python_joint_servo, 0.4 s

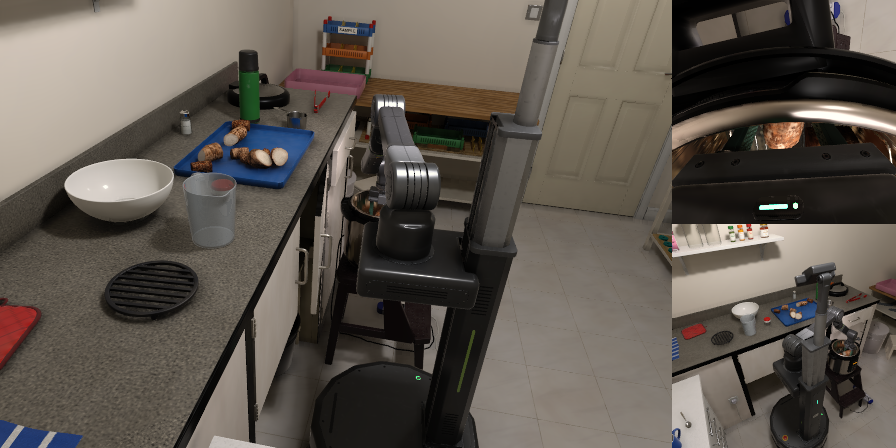R joints 80 89 44 0 46 16, 113 -657 656, 0 0 -100, -99 10 0, 68. Torso joints 530. Base. Camera 154 1137 1640, 7 -86 -50, -99 -11 6
arm.servo_j([1.392, 1.558, 0.776, 0.004, 0.807, 0.277])
arm.gripper.move(0.068)
torso.move(0.530)
base.move(0.000, 0.000, 0.000)

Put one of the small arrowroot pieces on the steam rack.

arm.servo_j([1.392, 1.544, 0.786, 0.004, 0.812, 0.277])
arm.gripper.move(0.069)
